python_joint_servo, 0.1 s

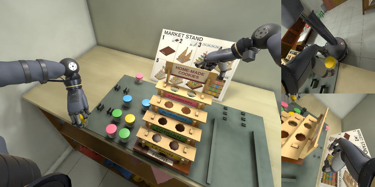R joints 90 21 -83 57 111 -68 -44, 661 -60 1000, 0 0 -100, 26 97 0, 26, tips 16 19 107, 16 75 108, 6 43 74, -10 40 66, -21 39 60. L joints 102 78 -123 100 -60 90 53, 342 404 860, 0 0 -100, 79 61 0, 58, tips 15 -10 125, 24 -83 126, 6 -83 126, -10 -40 66, -21 -39 59. Torso joints 661. Base. Head 22 46. Camera 125 30 1374, 64 26 -72, 38 -93 0
right.servo_j([1.568, 0.373, -1.443, 0.990, 1.930, -1.184, -0.760])
right.gripper.move(0.026)
right.move_thumb(0.016, 0.019, 0.107)
right.move_index(0.016, 0.075, 0.108)
right.move_middle(0.006, 0.043, 0.074)
right.move_ring(-0.010, 0.040, 0.066)
right.move_little(-0.021, 0.039, 0.060)
left.servo_j([1.773, 1.353, -2.139, 1.740, -1.047, 1.567, 0.923])
left.gripper.move(0.058)
left.move_thumb(0.015, -0.010, 0.125)
left.move_index(0.024, -0.083, 0.126)
left.move_middle(0.006, -0.083, 0.126)
left.move_ring(-0.010, -0.040, 0.066)
left.move_little(-0.021, -0.039, 0.059)
torso.move(0.661)
base.move(0.000, 0.000, 0.000)
head.move(0.385, 0.803)

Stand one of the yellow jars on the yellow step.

left.servo_j([1.773, 1.352, -2.139, 1.738, -1.047, 1.566, 0.922])
left.gripper.move(0.051)
left.move_thumb(0.015, -0.016, 0.125)
left.move_index(0.024, -0.079, 0.126)
left.move_middle(0.006, -0.077, 0.126)
left.move_ring(-0.010, -0.041, 0.065)
